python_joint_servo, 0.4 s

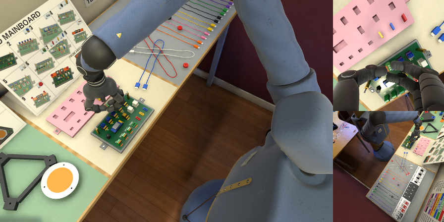R joints 136 10 -122 106 -58 37 -52, 684 49 802, 0 -4 -100, -58 -81 3, 1, tips 0 -14 159, 15 13 161, -15 5 158. Torso joints 320. Base. Camera 233 352 1618, 27 -44 -85, -83 -56 3
arm.servo_j([2.373, 0.176, -2.137, 1.850, -1.016, 0.650, -0.901])
arm.gripper.move(0.001)
arm.move_thumb(0.000, -0.014, 0.159)
arm.move_index(0.015, 0.013, 0.161)
arm.move_middle(-0.015, 0.005, 0.158)
torso.move(0.320)
base.move(0.000, 0.000, 0.000)

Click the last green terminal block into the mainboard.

arm.servo_j([2.465, 0.189, -2.178, 1.991, -0.895, 0.628, -1.553])
arm.gripper.move(0.000)
arm.move_thumb(0.000, -0.009, 0.156)
arm.move_index(0.015, 0.007, 0.158)
arm.move_middle(-0.015, 0.006, 0.158)
